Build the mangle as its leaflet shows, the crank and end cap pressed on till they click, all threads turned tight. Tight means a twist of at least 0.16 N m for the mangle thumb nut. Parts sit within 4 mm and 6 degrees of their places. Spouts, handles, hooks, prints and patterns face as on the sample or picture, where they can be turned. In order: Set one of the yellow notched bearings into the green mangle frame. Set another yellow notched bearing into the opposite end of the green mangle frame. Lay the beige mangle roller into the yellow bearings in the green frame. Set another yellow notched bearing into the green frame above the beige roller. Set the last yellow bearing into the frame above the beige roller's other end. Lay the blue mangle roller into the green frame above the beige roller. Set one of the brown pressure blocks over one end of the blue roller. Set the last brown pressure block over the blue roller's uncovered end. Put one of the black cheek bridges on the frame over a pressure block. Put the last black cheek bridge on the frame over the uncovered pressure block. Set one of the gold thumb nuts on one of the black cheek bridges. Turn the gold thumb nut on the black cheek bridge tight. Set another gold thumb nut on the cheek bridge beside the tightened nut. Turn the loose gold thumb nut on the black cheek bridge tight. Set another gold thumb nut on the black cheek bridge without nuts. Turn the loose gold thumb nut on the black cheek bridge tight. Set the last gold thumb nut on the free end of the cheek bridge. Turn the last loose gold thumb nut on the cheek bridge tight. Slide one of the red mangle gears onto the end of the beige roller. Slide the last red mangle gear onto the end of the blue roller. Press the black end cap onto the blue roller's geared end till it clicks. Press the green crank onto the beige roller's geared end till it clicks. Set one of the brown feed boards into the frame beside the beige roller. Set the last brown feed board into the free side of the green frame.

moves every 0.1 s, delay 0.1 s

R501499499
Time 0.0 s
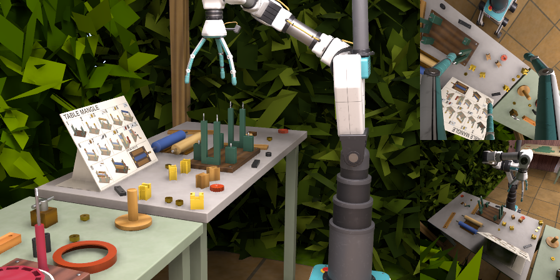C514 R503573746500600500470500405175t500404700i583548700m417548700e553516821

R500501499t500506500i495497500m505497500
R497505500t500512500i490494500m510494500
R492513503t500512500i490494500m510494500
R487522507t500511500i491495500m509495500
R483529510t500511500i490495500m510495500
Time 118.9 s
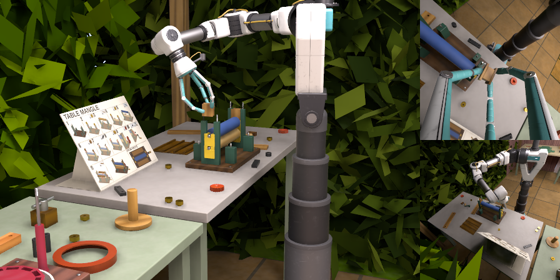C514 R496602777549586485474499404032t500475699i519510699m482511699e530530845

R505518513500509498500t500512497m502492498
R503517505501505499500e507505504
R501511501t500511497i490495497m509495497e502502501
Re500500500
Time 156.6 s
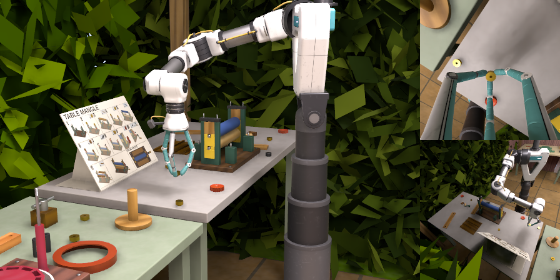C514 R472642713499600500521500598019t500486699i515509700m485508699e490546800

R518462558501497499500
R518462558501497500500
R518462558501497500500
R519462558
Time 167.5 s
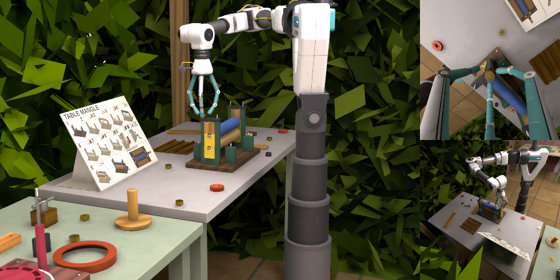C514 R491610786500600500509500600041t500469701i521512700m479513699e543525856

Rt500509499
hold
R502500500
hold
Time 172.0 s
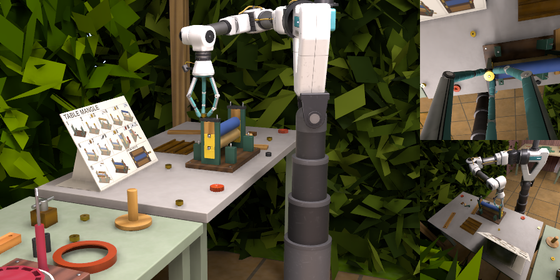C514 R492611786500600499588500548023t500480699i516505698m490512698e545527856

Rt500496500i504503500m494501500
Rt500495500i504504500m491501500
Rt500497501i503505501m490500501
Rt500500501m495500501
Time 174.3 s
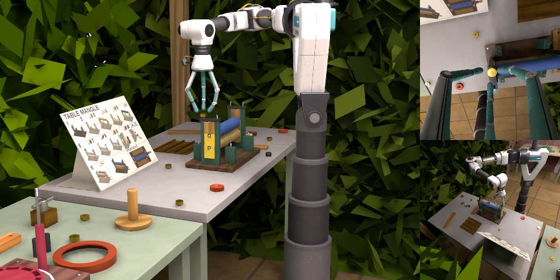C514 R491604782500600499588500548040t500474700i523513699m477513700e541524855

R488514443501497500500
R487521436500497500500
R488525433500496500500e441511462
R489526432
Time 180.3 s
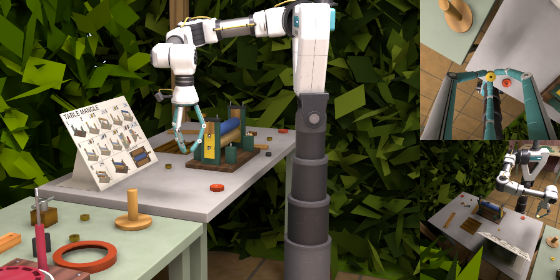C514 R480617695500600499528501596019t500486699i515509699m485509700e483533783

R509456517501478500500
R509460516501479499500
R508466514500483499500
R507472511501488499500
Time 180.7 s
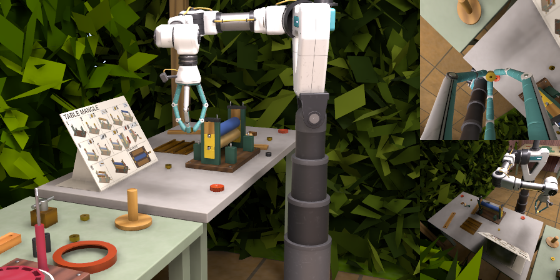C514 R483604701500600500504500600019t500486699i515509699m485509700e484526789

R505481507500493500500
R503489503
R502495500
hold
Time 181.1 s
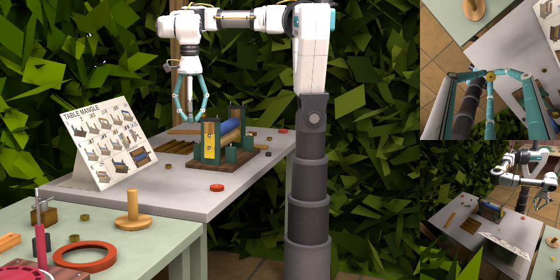C514 R484599703500600500498500600019t500486699i515509699m485509700e484523791

Rt500509497i485493494m515491494
hold
hold
B499496497
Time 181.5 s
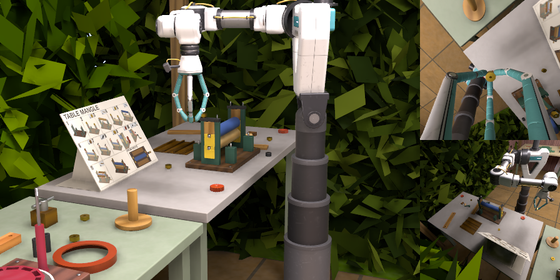C514 R484599703500600500498500600019t500486699i514509699m485508700e484523791

B497487489
B493473478
B489459466
Rt500510497i486494495m516492494 B486448457
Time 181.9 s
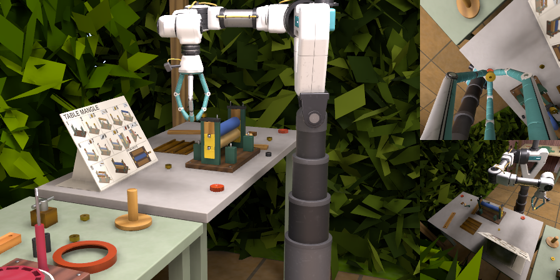C514 R485599715500600501504499600019t500486699i514509699m485508700e492523807

B483441450
B482439447
B482440448
B484446452
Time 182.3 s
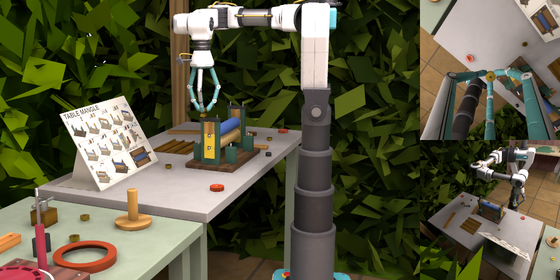C514 R495599758500600499519501598019t500486699i514509699m485509700e514523844

B486454459
B489465468
B493477479
hold
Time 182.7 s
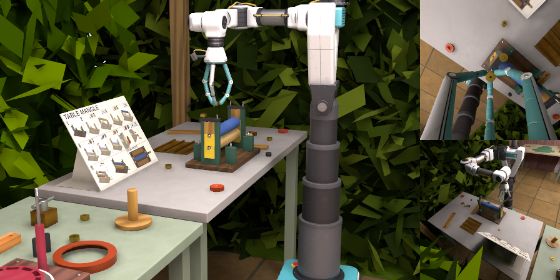C514 R505599781500600499528501596019t500486699i514509699m485509700e530523863

hold
hold
hold
hold
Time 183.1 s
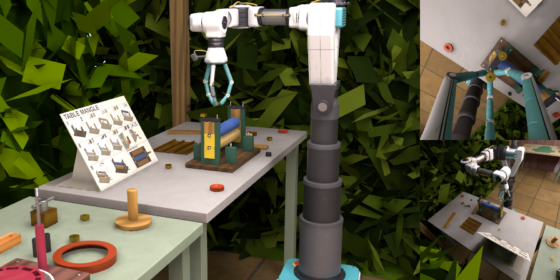C514 R504599778500600500528500596019t500486699i514509699m485509700e530523862

hold
hold
hold
R501499499
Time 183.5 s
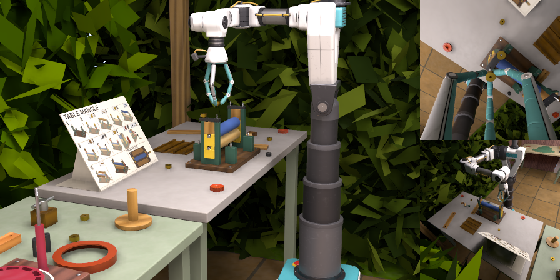C514 R504599781500600500528500596019t500486699i514509699m485509700e532523865

hold
hold
hold
hold
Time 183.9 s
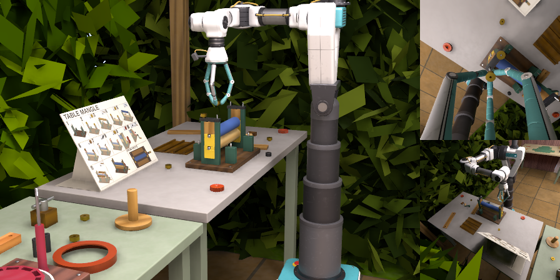C514 R504599781500600500528500596019t500486699i514509699m485509700e531523865

R501495499
R501491498
R500490497
R500493495
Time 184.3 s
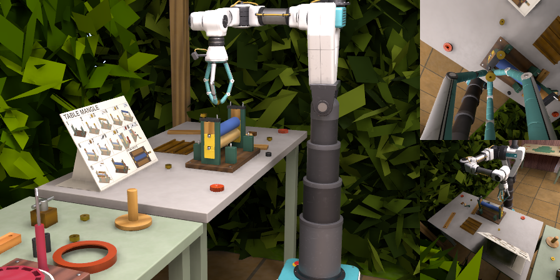C514 R504597781500600500528500596019t500486699i514509699m485509700e531522865

R499500495
R500506496
R500507497
R501505498t499509498i487493495m517493494
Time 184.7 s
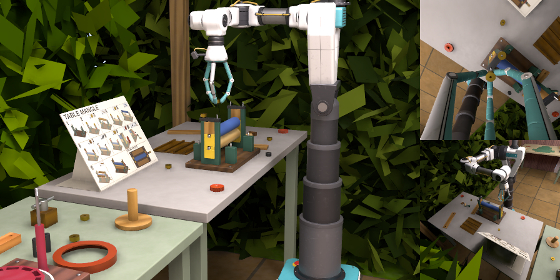C514 R504598780500600500528500596019t500486699i514509699m485509700e531523864

R501502499
hold
R501500499
Rt499509497m516491494
hold
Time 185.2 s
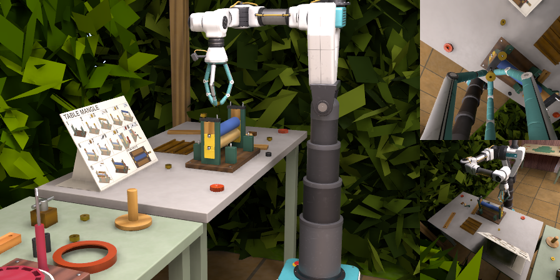C514 R504599780500600500528500596019t500486700i515508699m486510700e531523864

hold
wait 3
R501504499501501499500
R502510500
R502517500501501498500
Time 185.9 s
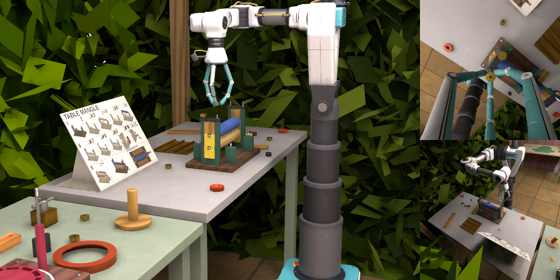C514 R504601780501600501529499596019t500486699i515508699m486509700e531524864

R501521500
R501519499
R500515499t499509497i486495495m515490493
R501511498
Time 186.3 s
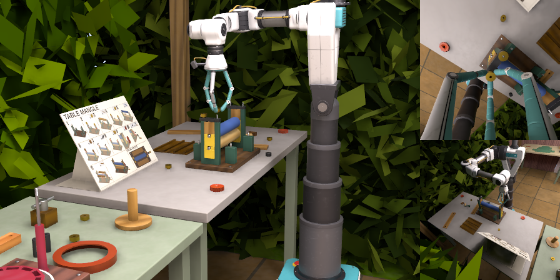C514 R504607780502600501529499596019t500486699i515509699m486509699e530527863

R501510498
R501509499
R501508499
R501505499
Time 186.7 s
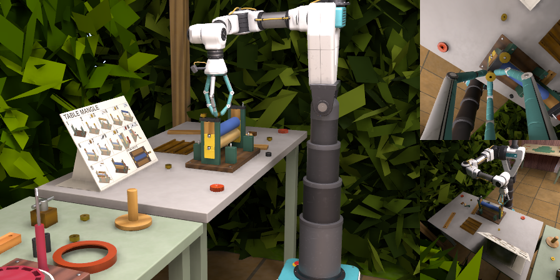C514 R504610780502600501529499596019t500486699i514509699m486509699e530529863

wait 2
Rt499507498i490495497m512494496
Rt500502499i496498499m504498499
Rt500499500i501500500m499500500
Rt500499500i501501500m499501500
Rt500498500i501501500m498501500
Rt500498500i502501500m498501500
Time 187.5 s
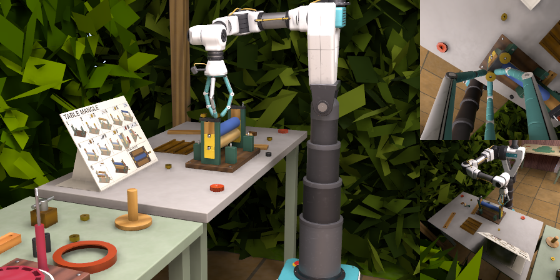C514 R504611780502600501529499596024t500483699i517510699m484510699e530530863

Rt500493500i505503500m495503500
Rt500492500i506504500m496502500
Rt500494500i504502500
Rt500498500i501500500
Ri499499500
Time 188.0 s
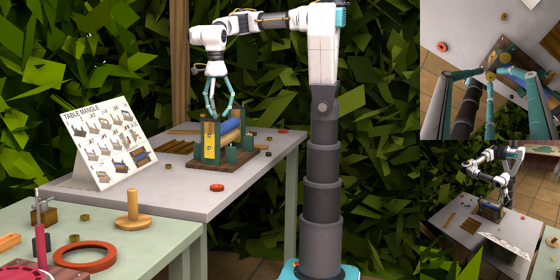C514 R504611780502600501529499596036t500475700i522513699m479512699e531530863

R502496503500500501500
R501494507499500502500
R496494514
R490496520
R495498525
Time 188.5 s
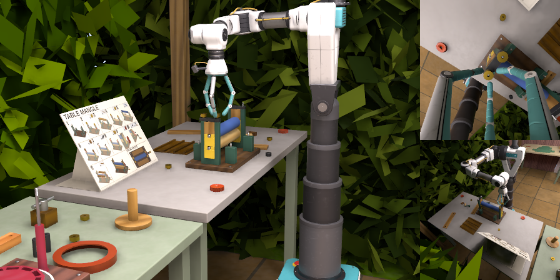C514 R504609783500600500529500596036t500475700i521512699m479512699e533529867

R505499527
R521499518t500504499
R531499504t500506499
R529499484
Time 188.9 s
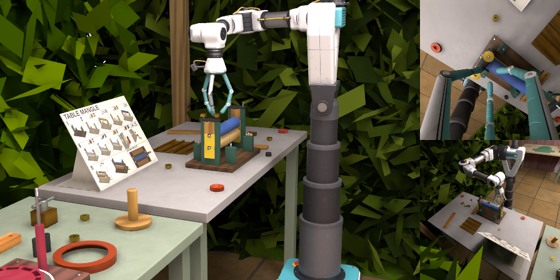C514 R504609791499600500530501595037t500474700i521512699m479512699e538529874

R516499470
R494500470
R479501480t500498500
R473500496t500495501
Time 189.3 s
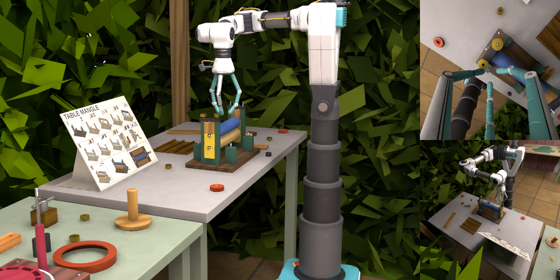C514 R509609784501600500529500596032t500481698i521512699m479512699e533529867

R474499512t500495501
R487500525
R504500529
R522499519e517496522
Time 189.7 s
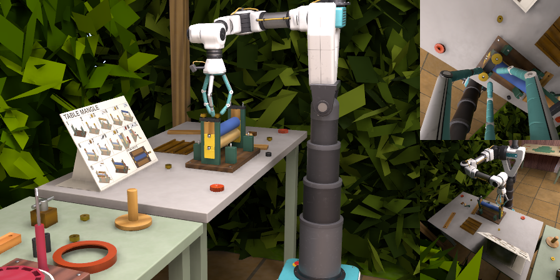C514 R502610787501600500529500596038t500472700i521512699m479512699e536529871

R531499503t500503499
R528499483t500506499
R518499469t500501500
R495499469t500498501
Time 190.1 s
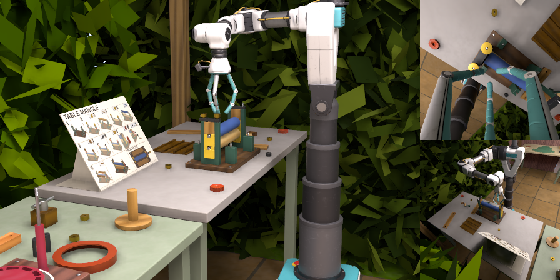C514 R510609789500600499530501596034t500479699i521512699m479512699e536528872

R479500478
R472500495t500493502
R472500512t500493502
R487501525
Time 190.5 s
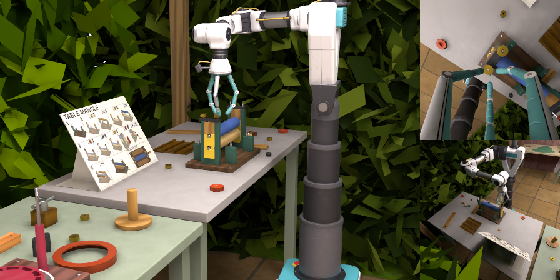C514 R505609783501600500529500596037t500474700i521512699m479512699e533529867

R505500529
R522499518t500502499
R531499502
R528499482t500506498
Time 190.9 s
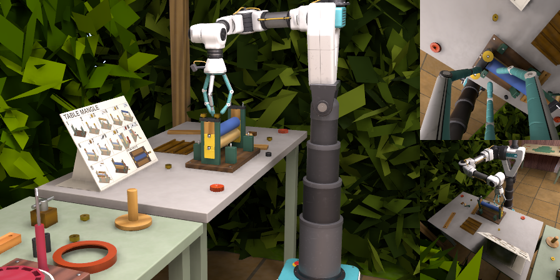C514 R504610791499600500530500595038t500472700i521512699m479512699e538529874

R518498468t500501500
R495498469t500498500
R479500479t500497501
R472500496t500494501
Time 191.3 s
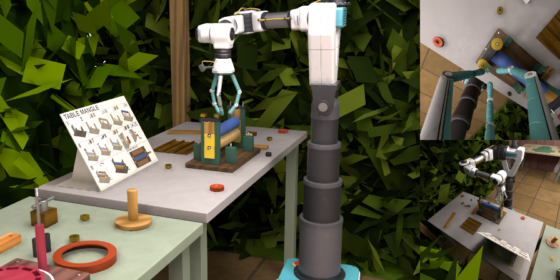C514 R510610784500600500529500596032t500481698i521512699m479512699e533530867

R473500512t500495501
R488500524
R505500528t500501500
R522499518t500502500
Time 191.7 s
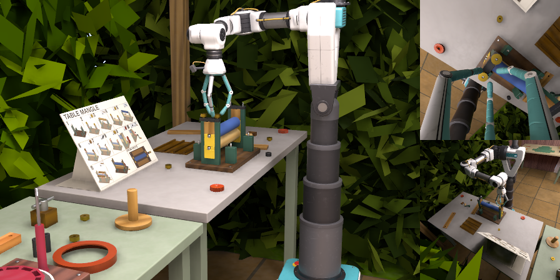C514 R502610787501600500529500596038t500472700i521512699m479512699e536529871

R531499503e509497511
R528499483t500506499
R517499469
R494499469
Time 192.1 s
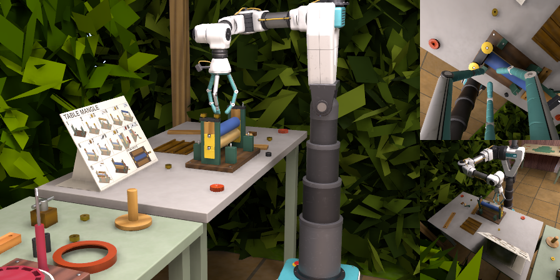C514 R510610788500600500529500596033t500479698i521512699m479512699e536529872

R479500479t500496501
R473500496t500497501
R474499512t500497501
R488499524
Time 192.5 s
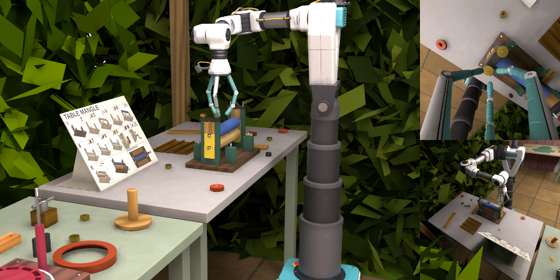C514 R505610783501600500529500596037t500474700i521512699m479512699e533529867

R504499529
R522499519
R531499503t500504499
R528499483t500506499
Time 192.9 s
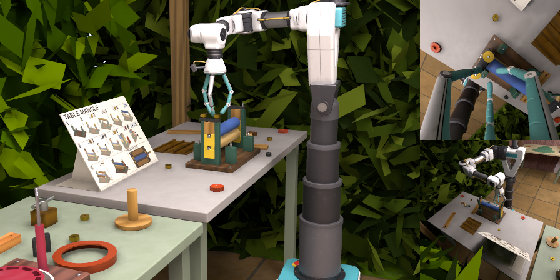C514 R504610791499600500530501595038t500473700i521512699m479512699e538529874

R517498469
R495499470
R480500477t500496501
R479500485t500495501
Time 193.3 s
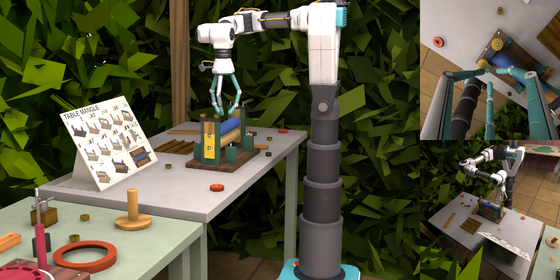C514 R509610784501600500529500596032t500481698i521512699m479512699e533530867

R483500490t500493501
hold
R499499496t500500499
Rt500501500
